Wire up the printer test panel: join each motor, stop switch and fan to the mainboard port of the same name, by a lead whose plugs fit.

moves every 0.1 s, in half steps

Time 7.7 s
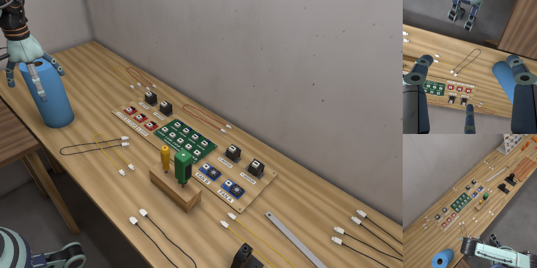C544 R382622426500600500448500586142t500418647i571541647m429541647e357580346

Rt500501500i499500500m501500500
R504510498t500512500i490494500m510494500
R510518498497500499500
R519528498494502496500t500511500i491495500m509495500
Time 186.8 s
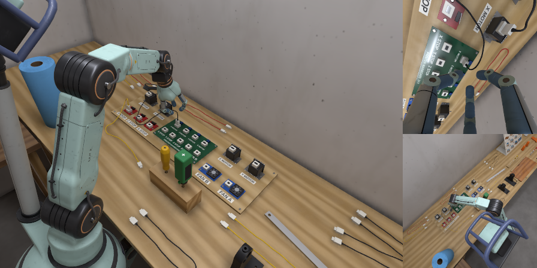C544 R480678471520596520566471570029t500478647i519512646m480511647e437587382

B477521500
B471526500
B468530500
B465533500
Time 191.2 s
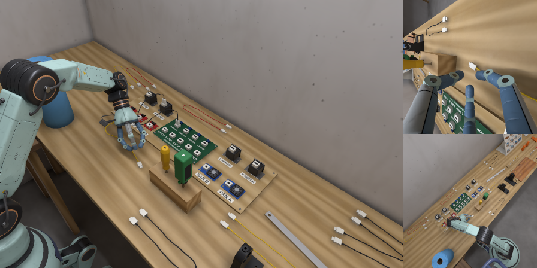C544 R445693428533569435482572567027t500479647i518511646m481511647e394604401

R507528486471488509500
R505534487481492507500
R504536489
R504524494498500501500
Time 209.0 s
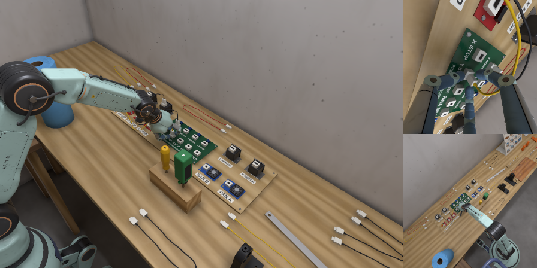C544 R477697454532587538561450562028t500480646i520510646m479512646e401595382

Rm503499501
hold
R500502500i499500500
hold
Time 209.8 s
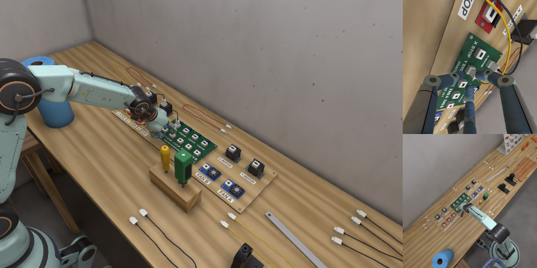C544 R472689449530587538564452560026t500479646i519510646m482510647e397592378

R446450435498518525500
R438464427496520529500
R435476422494520529500
R433482421495520531500t500498501i501501501m499501500
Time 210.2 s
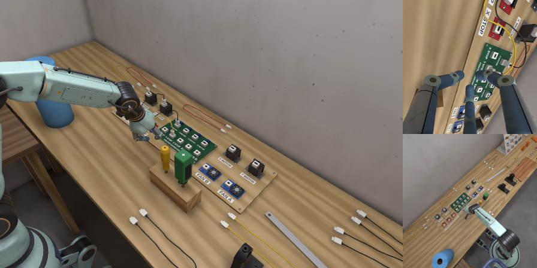C544 R458682433517593532580468550026t500479646i518510646m482510647e387585367

R435484422493520532500m498501500
R440486422493522532500t500498500i501501500
R449488422494524529500
R460490424493526528500
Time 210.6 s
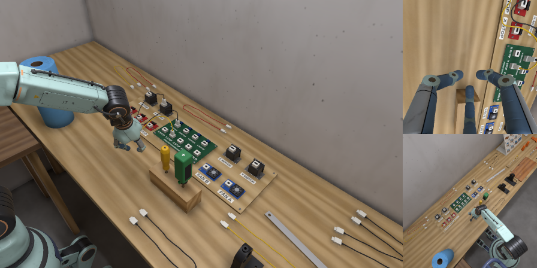C544 R446679416502596527592488536029t500477647i519511646m480511647e378581360

R472492425493528528500
R483498424492528526500
R491500429493530523500
R497500431493530523500
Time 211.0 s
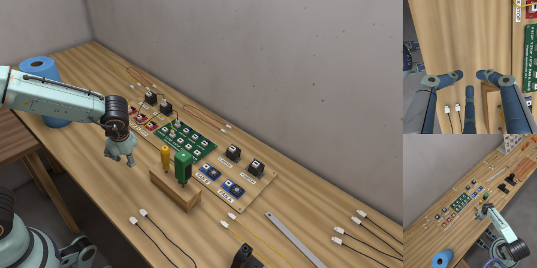C544 R442678400490597524599506515030t500477647i520511646m480511647e374581358

R497500433496530524500
R499502436497530521500
R499502436497530521500
R497502437497528521500
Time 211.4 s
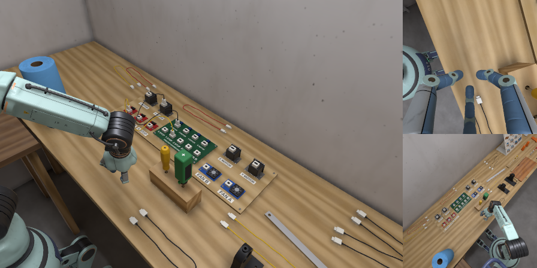C544 R442678386480594526597523493030t500477647i520511646m480511647e376581359

R498500439497530521500
R499502441498530523500
R500502443499528522500
R503502444501528522500
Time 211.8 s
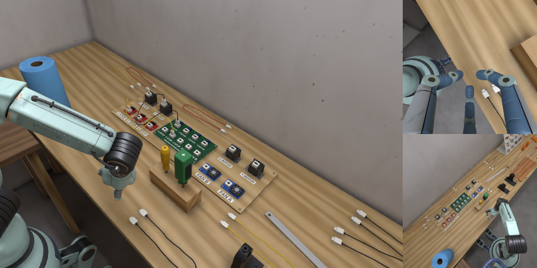C544 R442678373470590531588538472030t500477647i520511646m480511647e382582359

R509504443501530522500
R519510445502528523500
R537518452506524526500
R557526462508520527500
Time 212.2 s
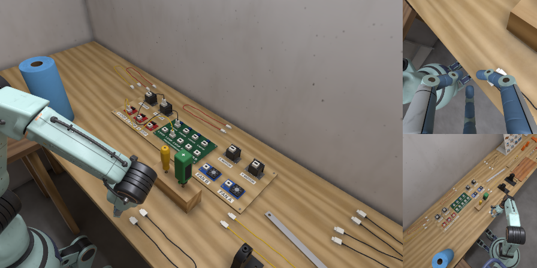C544 R447681363462583541572554457030t500477647i520511646m480511647e394585356

R578534473510514531500
R590542485512508530500
R583556494512506532500
R561566503512504534500
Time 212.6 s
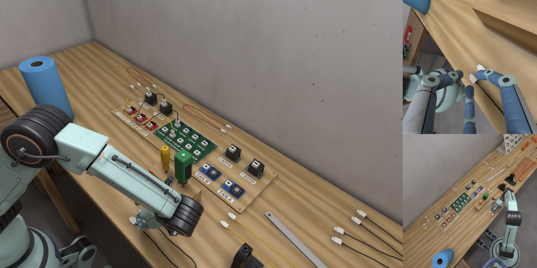C544 R464691360446568550554573458030t500477647i520511646m480511647e422600348

R534564506510502526500
R508554507506500513500
R496536506502500504500
R495518504
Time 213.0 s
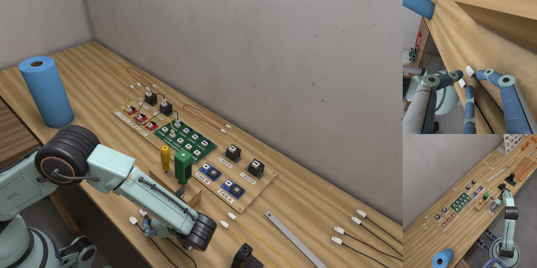C544 R466700361439560552546580461030t500477647i520511646m480511647e435613346

hold
hold
hold
R500502500t500505500i496498500m505497500
R498506501500502500500
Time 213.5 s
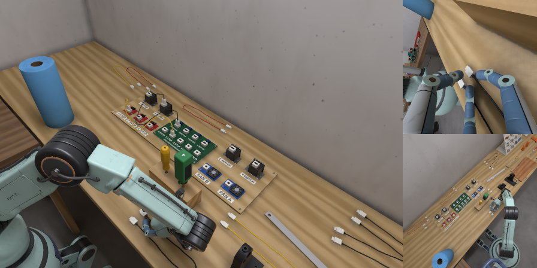C544 R466701362440560552546580461026t500479647i518510646m482510647e435613346

R496508502500504500500t500505500m505497500
R496510502500504500500t500505500i496498500m505497499
R496510502500504500500t500504500i496498500
R494510501t500502499i497498499m504498498
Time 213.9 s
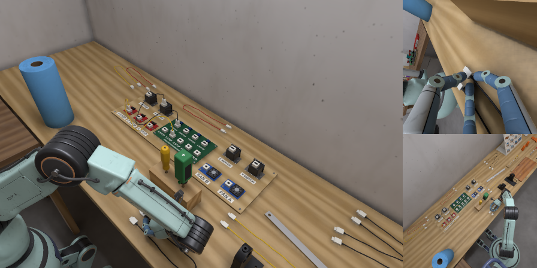C544 R465703362441560554545580460015t500485647i514508646m487507646e435613346

R494510501500502500500t500501500i499499500m501500500
R496510502500502500500t500506497i492496496m508496496
R500508500t500515493i483490490m517490490
R500498500t500521488i475487482m525487482
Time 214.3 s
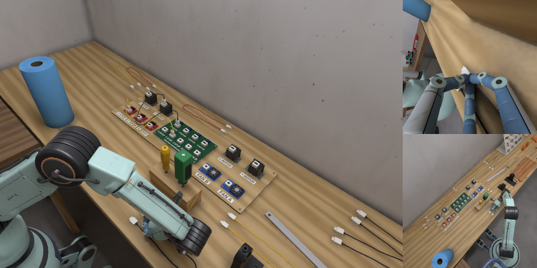C544 R465705362442560555544580459000t500492643i507503643m494503643e435613346

Ri480489485m520489485
Rt500514492i481490486
Rt500514492
Rt500514491i480490485
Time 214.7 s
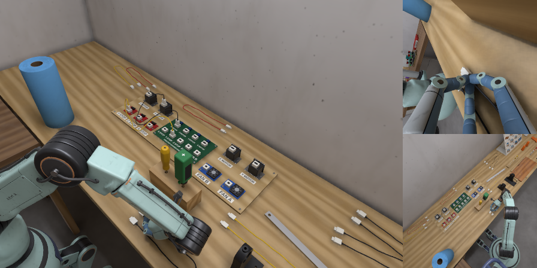C544 R465704362442560555544580459000t500493643i507502643m495503642e435612346

Rt500515491m519489485
Rt500484503i515511504m483510504
R500498500i518513505m480512505
R499496503t500485503i520514505m478514505
Ri510506503m490506503
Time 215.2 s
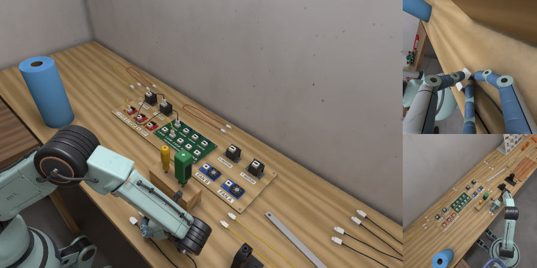C544 R464703362442560555544580459027t500479646i519510646m480510646e434612346

R499500503i506505502m495504502
R498500501
R497500503m498503501
R493500508i502503501m499503501
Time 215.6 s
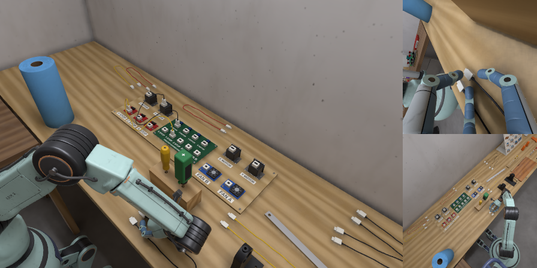C544 R464703363442560555544580459033t500477646i522512647m477512647e434612346

R490502511m500503501
R488502512i500502500
R488502512i499502500m501502500
R488502512i499501500m501502500
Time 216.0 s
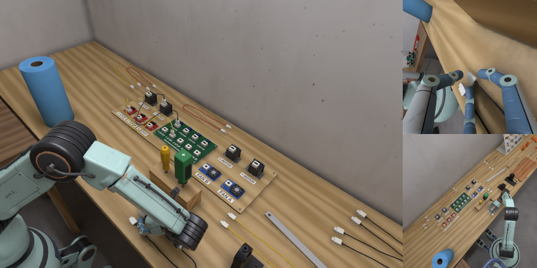C544 R462703365442560555544580459033t500477646i522513647m478512647e432610347

R489502510i499501500m502502500
R494502505i499501500
Ri498501500
Ri498500500m501501500
hold
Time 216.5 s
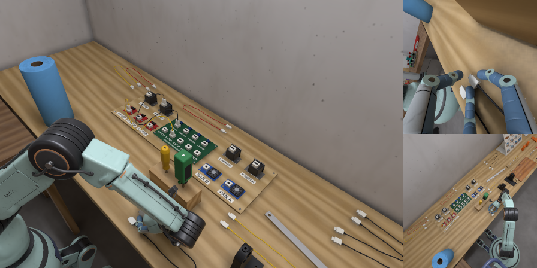C544 R461703366442560555544580459031t500477646i520513647m480512647e432609348

R498504501
R498506501
R500500500i499500500m500501501
hold
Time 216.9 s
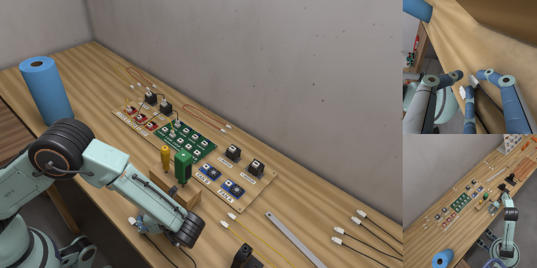C544 R461703366442560555544580459030t500477646i520512647m480512647e432609348

hold
Ri501500500
Ri501500500
hold
Rt500502500i498499500m503499500
R501502502t500504500i496497500m505497500
R501504502t500504500
R500504500t500504500i496497500m505497499
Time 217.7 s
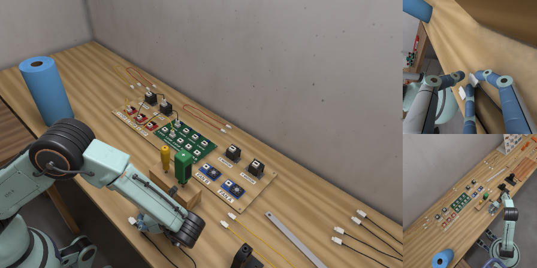C544 R461703366442560555544580459022t500481646i517509647m484509647e432610348

R500504500t500504500i495497500m505497499
R500504500t500504501i500501500m501500500
R500504500t500504501
R498506501t500505500
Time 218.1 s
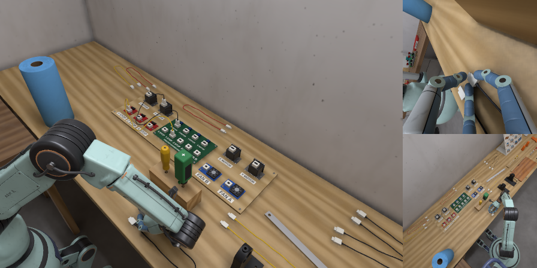C544 R461704366442560555544580459017t500486647i517507646m485507647e432610348

R498506501t500506500i500502500
R498508501t500506499
Rt500506499
R499508503499500503500t500506500
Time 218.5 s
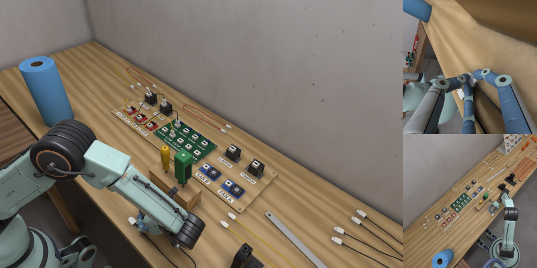C544 R461704366442560555544580459011t500493646i517505646m485505646e432610348

R499510503t500502499i496502499m504501499
Rt500506496i489498496m511497495
Rt500512491i482495491m519494490
Rt500515490i479494489m522493488
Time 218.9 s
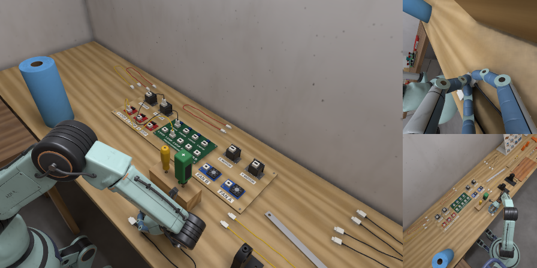C544 R461705366441560554544580459007t500495645i515503644m487503645e433611348

Rm521493488
Rt500512492
hold
Rt500512493
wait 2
R500502500
R500496500
R498488501
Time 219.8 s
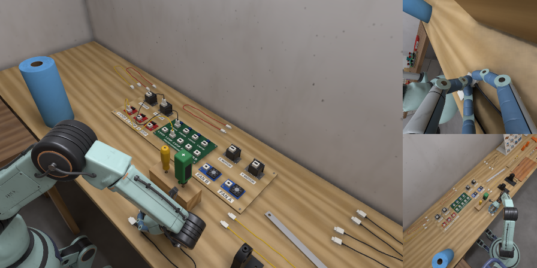C544 R461704366441560554544580459005t500497644i515504645m487503645e433610348

R498480501
R500484500t500509494i479493488m521492487
hold
hold
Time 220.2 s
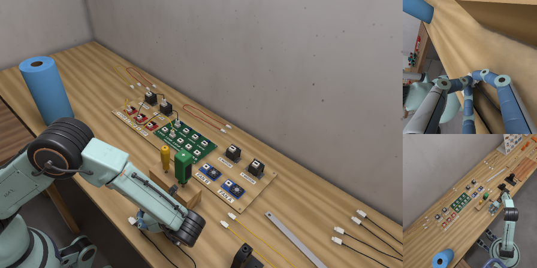C544 R460702366441560554544580459005t500498643i515504645m487504645e431609348

R493476503498498496500t500508495m522492487
R481452511494494492500
R450448530489486490500
R424456546487478491500
